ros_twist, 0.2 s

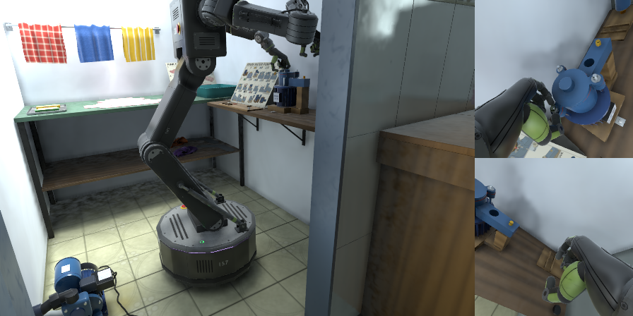R 473 -184 1036, 0 0 -100, 99 13 0, 23, tips 17 21 106, 17 73 107, 6 44 74, -10 40 66, -21 39 60. L 526 164 965, 0 1 -100, -92 40 1, 8, tips 18 -30 106, 18 -63 107, 7 -43 65, -10 -40 58, -22 -40 53. Base. Camera -329 -1296 1027, 35 88 -32, 93 -38 -3

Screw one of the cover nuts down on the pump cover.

right_twist: {linear: {x: 0.000, y: 0.000, z: 0.000}, angular: {x: 0.00, y: 0.00, z: 0.00}}
right_gripper: {position: 0.024}
right_thumb: {thumb_x: 0.000, thumb_y: 0.000, thumb_z: 0.000}
right_index: {index_x: 0.000, index_y: 0.000, index_z: 0.000}
right_middle: {middle_x: 0.000, middle_y: 0.000, middle_z: 0.000}
right_ring: {ring_x: 0.000, ring_y: 0.000, ring_z: 0.000}
right_little: {little_x: 0.000, little_y: 0.000, little_z: 0.000}
left_twist: {linear: {x: 0.000, y: 0.001, z: 0.004}, angular: {x: 0.02, y: -0.02, z: 1.57}}
left_gripper: {position: 0.008}
left_thumb: {thumb_x: 0.000, thumb_y: 0.000, thumb_z: 0.000}
left_index: {index_x: 0.000, index_y: 0.000, index_z: 0.000}
left_middle: {middle_x: 0.000, middle_y: 0.000, middle_z: 0.000}
left_ring: {ring_x: 0.000, ring_y: 0.000, ring_z: 0.005}
left_little: {little_x: 0.000, little_y: 0.000, little_z: 0.000}
cmd_vel: {linear: {x: 0.000, y: 0.000}, angular: {z: 0.00}}
